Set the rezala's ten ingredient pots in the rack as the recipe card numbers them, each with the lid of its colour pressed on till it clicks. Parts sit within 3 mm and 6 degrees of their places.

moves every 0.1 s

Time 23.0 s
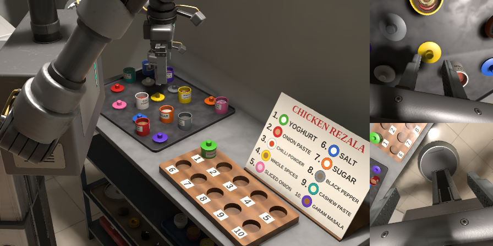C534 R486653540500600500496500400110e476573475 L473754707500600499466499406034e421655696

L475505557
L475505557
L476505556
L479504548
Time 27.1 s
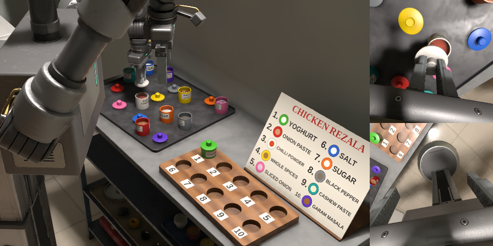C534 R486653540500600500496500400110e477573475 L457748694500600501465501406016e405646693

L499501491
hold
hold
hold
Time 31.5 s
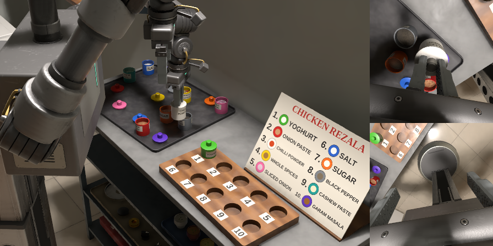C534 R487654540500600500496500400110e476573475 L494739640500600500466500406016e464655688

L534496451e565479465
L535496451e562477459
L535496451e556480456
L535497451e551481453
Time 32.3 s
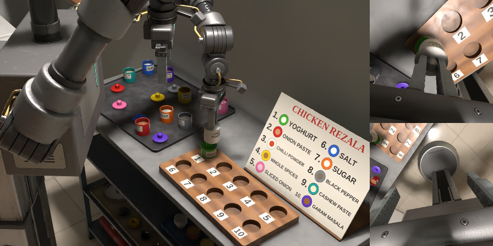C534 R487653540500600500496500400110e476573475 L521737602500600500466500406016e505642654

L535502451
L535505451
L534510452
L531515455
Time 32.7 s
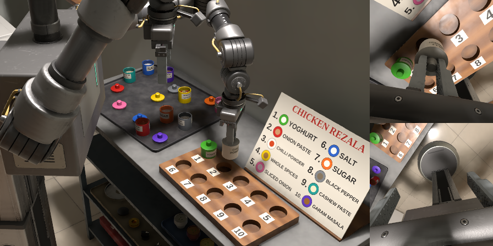C534 R487654540500600500496500400110e476573475 L535739583499600500466500406016e516644635

L524521467e513514462
L515523480e508515475
L506517492e504510489
hold
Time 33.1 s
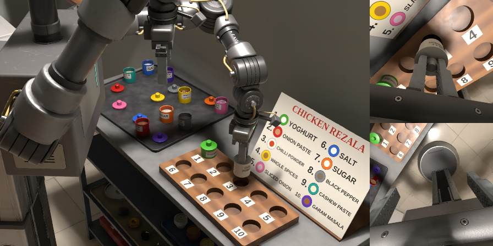C534 R487654540500600500496500400110e476573475 L542747574500600500466500406016e519650623

hold
L500499501
hold
hold
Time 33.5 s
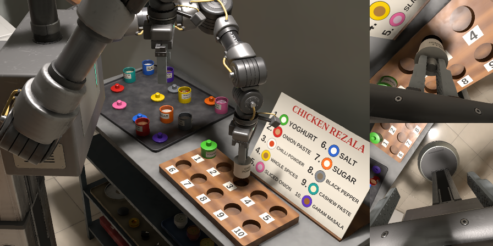C534 R486653540500600500496500400110e476573475 L542747574500600500466500406016e519650623

hold
L499510500
L499520499
L499525499
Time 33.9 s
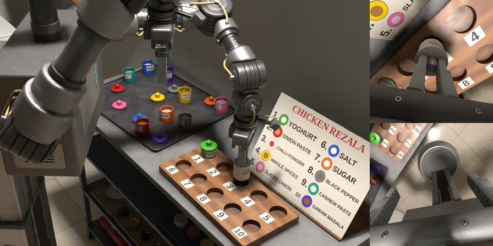C534 R486653540500600500496500400110e476573475 L542750574500600500466500406016e520653622

L500521499
L499517500
L499513500
hold
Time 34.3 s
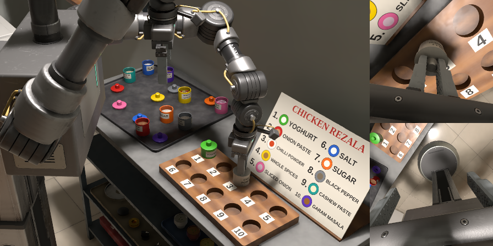C534 R487654540500600500496500400110e476573475 L542758573500600500466500406016e520658621

L500502500
hold
hold
L500501500500500500518
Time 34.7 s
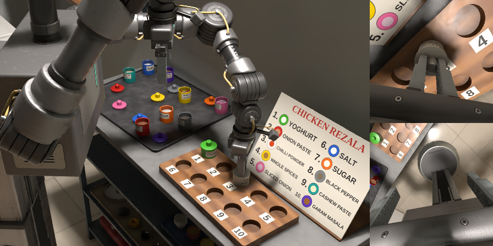C534 R486653540500600500496500400110e476573475 L542758574500600500466500406016e520658621

hold
hold
hold
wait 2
L499486503
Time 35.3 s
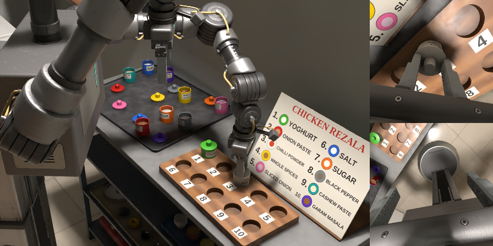C534 R486654540500600500496500400110e476573475 L541758573500600500466500406034e520658621

Re500500501 L497471507e499478510
L491463518e495470524
L482468532
L475482546
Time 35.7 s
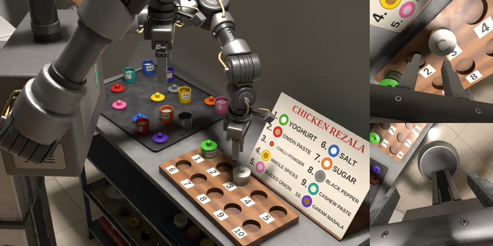C534 R487654540500600500496500400110e476573475 L537746582500600500466500406034e518649630

L472495553
L470504556
L470506556
L470506555e468501551
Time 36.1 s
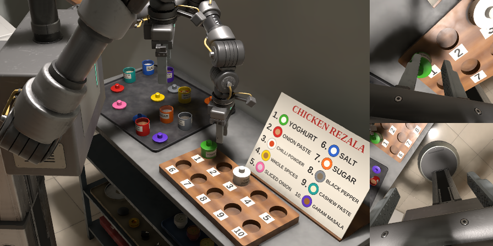C534 R487654540500600500496500400110e476573475 L526747603500600500466500406034e508649651

L470505554e465501548
L470504554e461501547
L470505555e457502546
L471505556e453502544
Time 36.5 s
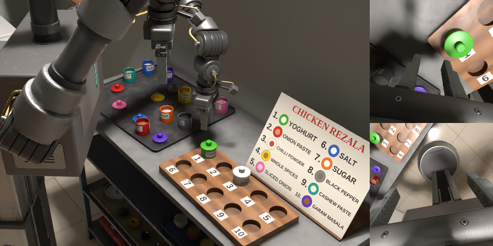C534 R486653540500600500496500400110e476573475 L514749624500600500466500406034e493649670

L471505555e450502541
L470505555
L470505555
L470505555
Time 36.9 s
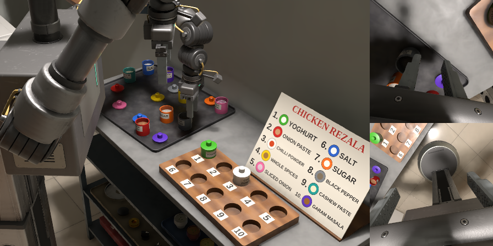C534 R487654540500600500496500400110e476573475 L503751646500600500466500406034e472651685

L471505554
L471505555
L471505555
L470505555
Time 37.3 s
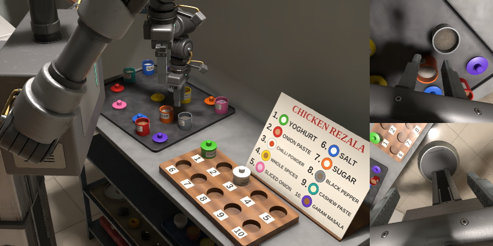C534 R487654540500600500496500400110e476573475 L491753667500600499466500406034e449653694

L470505554
L470505555
L470505555
L471505555
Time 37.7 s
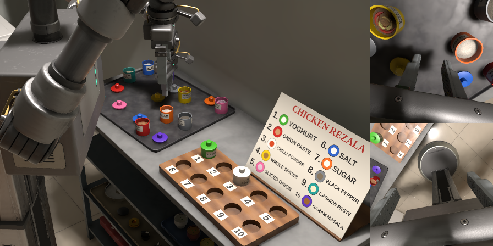C534 R486653540500600500496500400110e476573475 L480755688500600499466499406034e429655696

L472505553
L476504546
L481503535
L489501520
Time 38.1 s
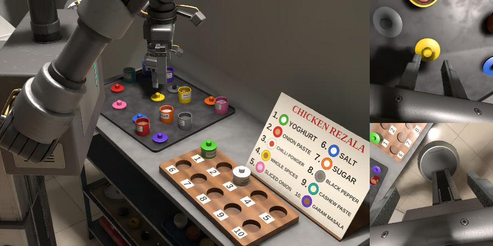C534 R486653540500600500496500400110e476573475 L471756704500600499466499406034e420655696

L496500508
Le497504499
hold
hold
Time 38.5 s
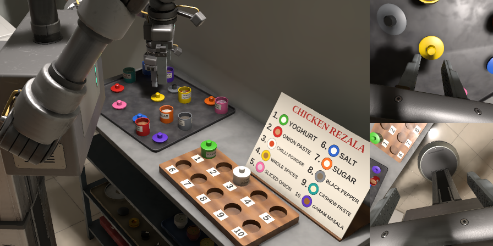C534 R487654540500600500496500400110e476573475 L470756705500600500466500406034e419656696

hold
L500515499
L500529499
L500534500
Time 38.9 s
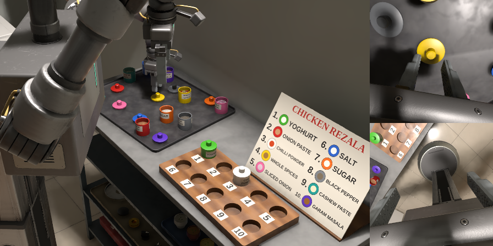C534 R486653540500600500496500400110e476573475 L470763705500600500466500406034e422656696

L501528500e521497501
L500519500e517497501
L500512499
L500506499
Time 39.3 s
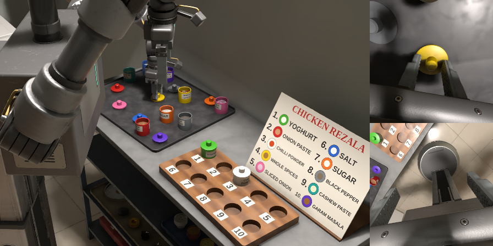C534 R487654540500600500496500400110e476573475 L470770705500600500466500406034e429656696

hold
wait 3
L500499500500500500466
hold
hold
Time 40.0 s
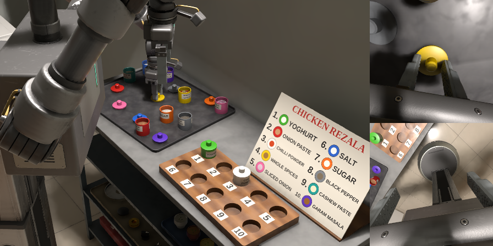C534 R486653540500600500496500400110e476573475 L471771705500600500466500406032e429656696

hold
hold
hold
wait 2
L503486499
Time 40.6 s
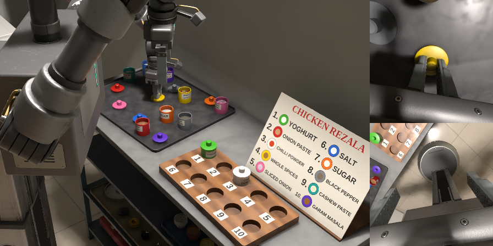C534 R486653540500600500496500400110e476573475 L471771705500600500466500406016e429656696

L509471498
L521461497
L534459496
L546464495
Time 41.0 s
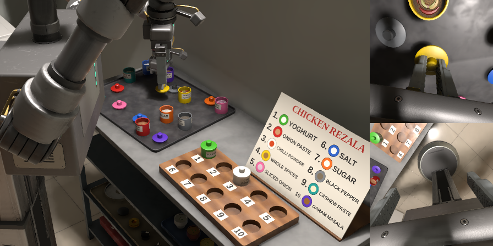C534 R486653540500600500496500400110e476573475 L477758704500600500466500406016e427654696

L551471495
L548480495
L537487496500499500500
L520494498
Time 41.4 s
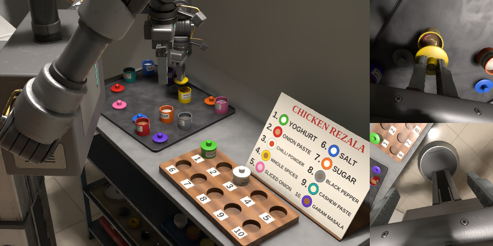C534 R487654540500600500496500400110e476573475 L495749703500600500466500406016e441654695

L507497499
hold
hold
hold
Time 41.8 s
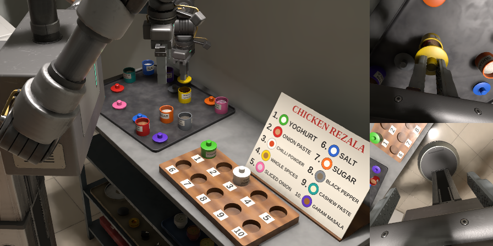C534 R486653540500600500496500400110e476573475 L497748703500600500466500406016e442654695

hold
hold
L500500500
hold
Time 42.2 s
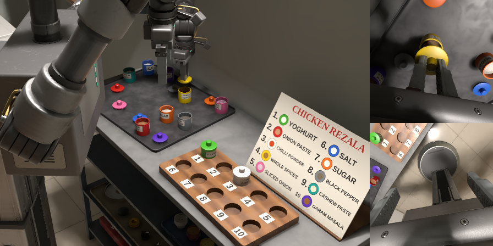C534 R486653540500600500496500400110e476573475 L497749703500600500466500406016e442654695

L501500500
hold
hold
hold
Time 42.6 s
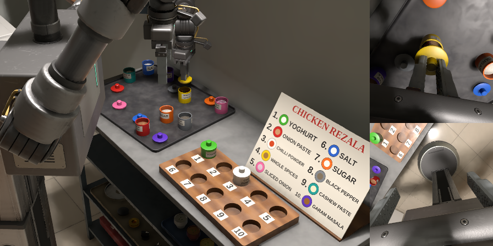C534 R487654540500600500496500400110e476573475 L497749703500600500466500406016e443654695

L499515500
L498528500
L498530500
L500521501
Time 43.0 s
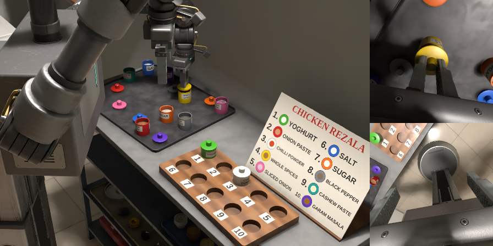C534 R487654540500600500496500400110e476573475 L497758703500600500466500406016e445656694

L500515500
L500513499
L499513500
L500515500
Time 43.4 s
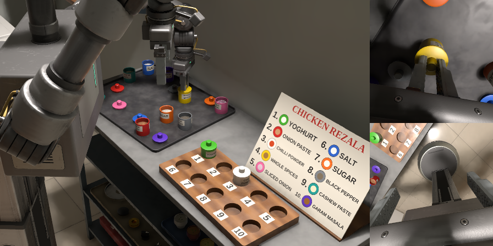C534 R486653539500600500496500400110e476573475 L497760703501600501467501406016e447657694

L500516501
L499515501
L499507501
L499497501
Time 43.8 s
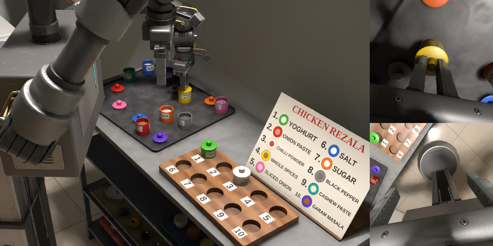C534 R486654539500600500496500400110e476573475 L497760703501600500467500406016e447657694

L499485501
L500475500
L499477498
L499487498
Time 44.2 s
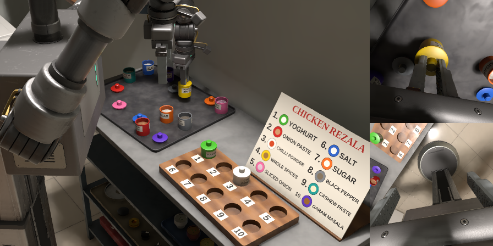C534 R486653540500600500496500400110e476573475 L497753703500600500466500406016e444655695

hold
hold
hold
hold
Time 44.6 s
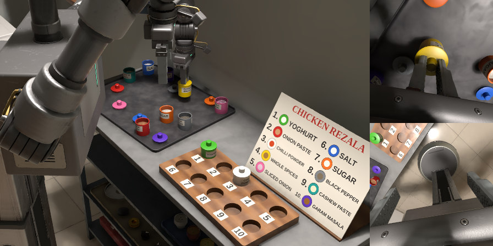C534 R487654540500600500496500400110e476573475 L497753703500600500466500406016e444655695

hold
L498498498
hold
hold
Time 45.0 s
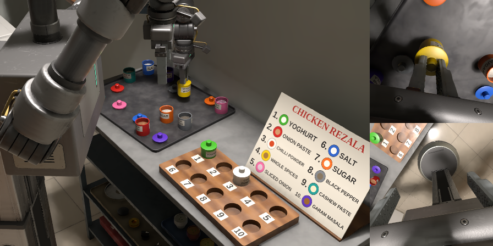C534 R486653540500600500496500400110e476573475 L496753703500600500466500406016e443655695

hold
hold
hold
hold
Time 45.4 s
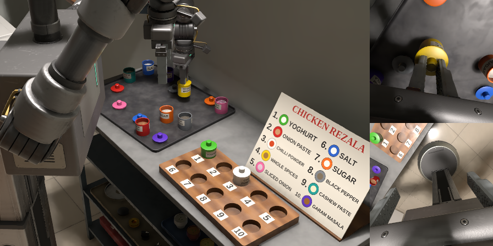C534 R486653540500600500496500400110e476573475 L497753703500600500466500406016e443655695

L503489491
L508479480
L514475465
L517479454
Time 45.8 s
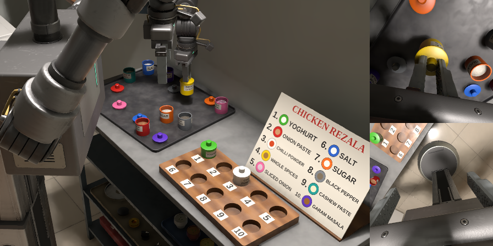C534 R486653540500600500496500400110e476573475 L500746694500600500467500406016e443654695

Re500500500 L520484446e523495495
L522488444
L522490443
L521492443
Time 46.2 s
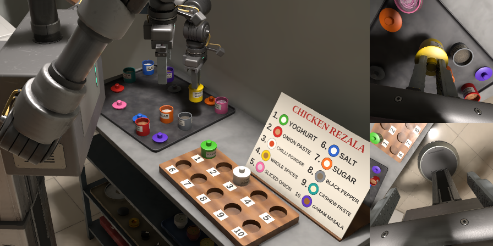C534 R487654540500600500496500400110e476573475 L508741673500600500466500406016e453652692

L521494443
Re500500500 L521495443e543495482
L521496443e545490479
L522495443e547488474
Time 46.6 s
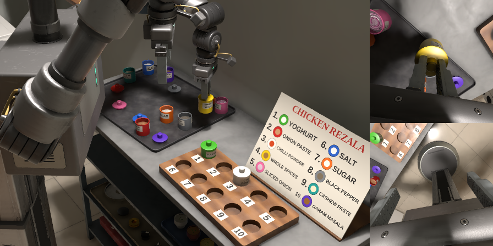C534 R486653540500600500496500400110e476573475 L517739651500600500467500406016e470651686

L522496443e548487470
L522497443e548488466
L521497444
L521496443
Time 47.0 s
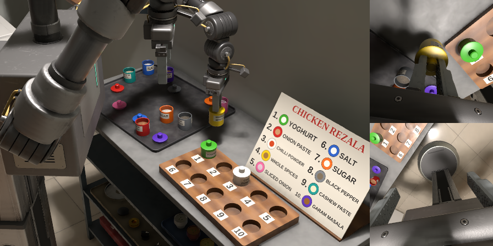C534 R487653540500600500496500400110e476573475 L525738629500600500466500406016e488646674

L521496443
L521497443e539497456
L522497443500501500500e538489450
L522497443e535488449
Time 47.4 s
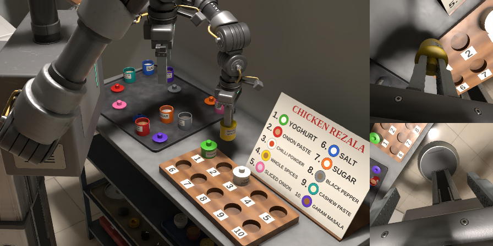C534 R487654540500600500496500400110e476573475 L534737607500600500466500406016e504645657

L522496443e531492448
L521497443
L521497443
L521498444
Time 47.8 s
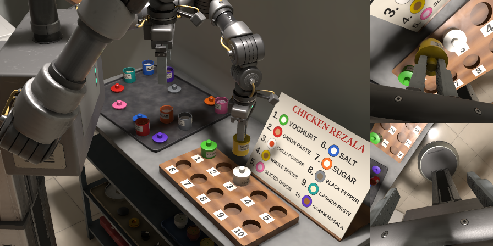C534 R487654540500600500496500400110e476573475 L542736585500600500466500406016e515643636

L521499444
L522502444e514502443
L521509445
L519518450
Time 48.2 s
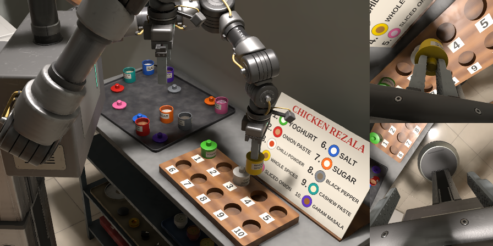C534 R487654540500600500496500400110e476574475 L551738564500600500466500406016e521645614

L513525464
L508527479
L503518493
L501508499
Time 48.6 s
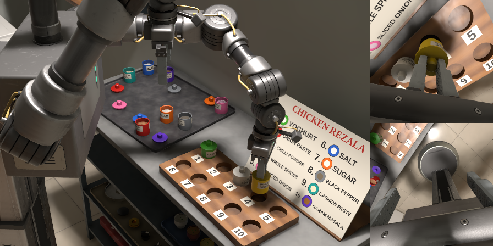C534 R487654540500600500496500400110e476574475 L554747556500600500466500406016e522652602

hold
hold
hold
hold
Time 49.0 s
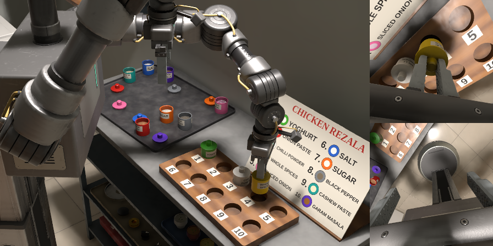C534 R486654540500600500496500400110e476574475 L554747556500600500466500406016e522653602

hold
L501499501
hold
hold
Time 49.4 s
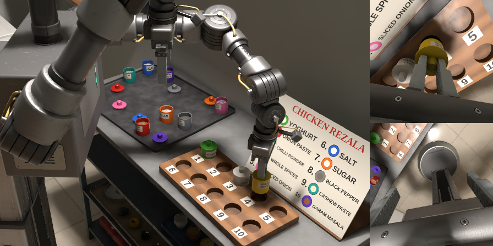C534 R487654540500600500496500400110e476574475 L554747556500600500466500406016e522653602

hold
L499511500
L498521500
L498525501
L499521501
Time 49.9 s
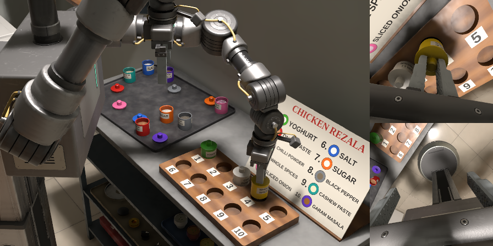C534 R487654540500600500496500400110e476574475 L553753556500600500466500406016e522657601

L500516500
L499513499
L500507500
hold
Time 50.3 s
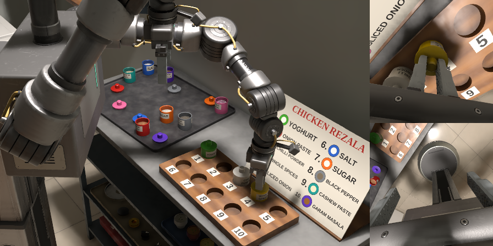C534 R486653540500600500496500400110e476574475 L554758556500600500466500406016e522661600

hold
hold
L500501500500500500518
hold
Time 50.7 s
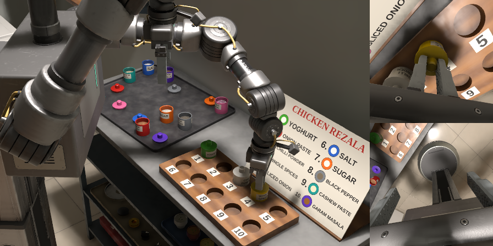C534 R486654540500600500496500400110e476574475 L553758556500600500466500406016e522661600

hold
hold
hold
hold
L498487502e502486502
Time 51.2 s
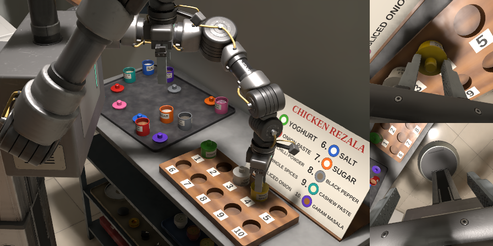C534 R486654540500600500496500400110e476574475 L554758556500600500466500406034e522661600

L496472505e502476510
L488463515
L477467526
L467479537
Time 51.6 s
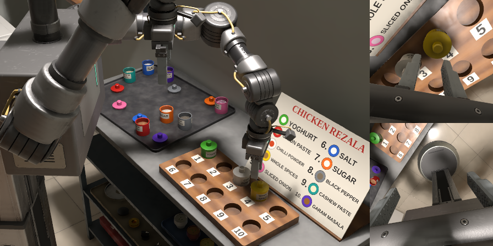C534 R487654540500600500496500400110e477573475 L549747561501600500466500406034e522651610

L462493543
L460503546
L460505546
Re500501500 L460504545e484499548
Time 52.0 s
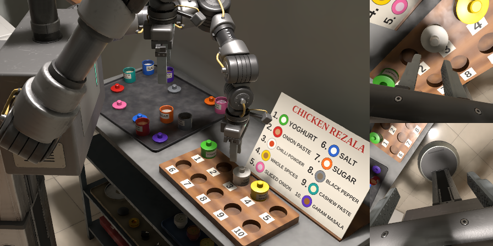C534 R487654540500600500496500400110e476573475 L534746578501600500466500406034e517651631

L459504545
L460503546
L459504546
L460504546
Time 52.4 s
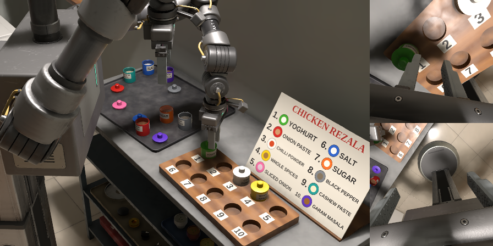C534 R486653540500600500496500400110e477573475 L519747596501600500466500406034e509651649

L460505545
L460504546
L459504545e462501544
L460504545
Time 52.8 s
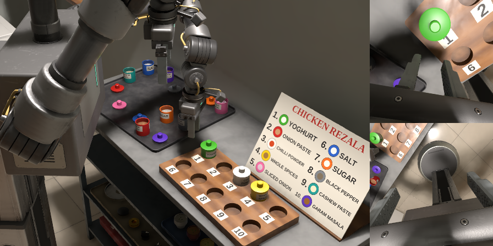C534 R487654540500600500496500400110e476573475 L503749613501600500466500406034e495653667

L460504545
L460503546
L459504546501500501500
L460504545
